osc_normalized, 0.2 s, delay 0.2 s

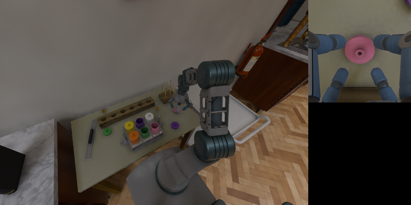R 403 -309 47, 0 0 -100, 72 70 0, 64, tips 0 -42 157, 41 0 157, 0 41 157, -41 0 157. Base. Camera 8 125 752, 57 -32 -76, -49 -87 0

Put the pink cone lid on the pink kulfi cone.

[-0.001, 0.005, -0.078, 0.000, 0.000, 0.000, 0.21, 0.000, 0.000, 0.000, 0.000, 0.000, 0.000, 0.000, 0.000, 0.000, 0.000, 0.000, 0.000, 0.000, 0.000, 0.000]
